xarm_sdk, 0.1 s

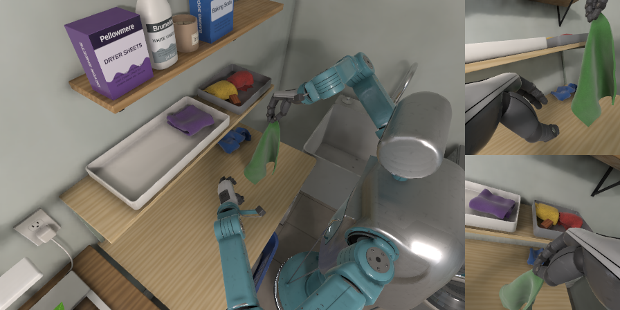R 474 -38 1229, 15 32 -94, 89 -46 -2, 0, tips 18 45 121, 21 56 125, 4 54 123. L 470 176 1063, 2 -64 -77, -88 36 -32, 42, tips 15 -18 124, 21 -75 126, 4 -76 125. Base. Camera 229 590 1787, 36 -56 -75, -82 -57 3
right.set_servo_cartesian([474.0, -37.7, 1229.2, -179.1, -20.5, 62.5])
right.set_gripper_position(0)
right.move_thumb(18.0, 44.9, 121.5)
right.move_index(20.6, 56.2, 124.9)
right.move_middle(4.0, 54.4, 123.0)
left.set_servo_cartesian([470.0, 176.0, 1063.5, -157.7, -33.8, -125.0])
left.set_gripper_position(376)
left.move_thumb(15.2, -18.1, 124.3)
left.move_index(20.9, -75.3, 125.7)
left.move_middle(4.4, -75.8, 125.2)
base.move(0.0, 0.0, 0.0)

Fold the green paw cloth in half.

right.set_servo_cartesian([476.6, -42.2, 1228.3, -175.6, -21.2, 55.7])
right.move_thumb(17.5, 55.1, 117.2)
right.move_index(19.9, 45.4, 120.6)
right.move_middle(4.8, 52.9, 122.2)
left.set_servo_cartesian([471.5, 166.6, 1061.1, -159.2, -38.4, -121.2])
left.set_gripper_position(382)
left.move_thumb(15.4, -17.5, 124.4)
left.move_index(20.9, -75.5, 125.7)
left.move_middle(4.5, -75.6, 125.5)
